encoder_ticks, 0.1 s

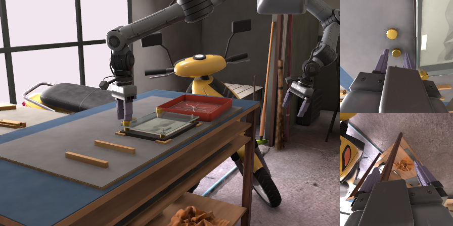R joints -55 26 -61 108 59 -26 142, -67 -121 832, 30 0 -95, -73 65 -23, 94. L joints 51 55 -69 59 -69 -12 -34, 478 514 900, 0 0 -100, -86 51 0, 41. Torso joints 579. Base. Camera -167 1670 1260, 36 -90 -25, -93 -37 0
1418,2349,1349,3280,2725,1757,3660,94,2627,2676,1266,2717,1267,1915,1665,41,579,0,0,2048

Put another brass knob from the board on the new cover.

1418,2348,1348,3279,2725,1757,3660,94,2620,2661,1260,2689,1284,1919,1650,1,579,0,0,2048
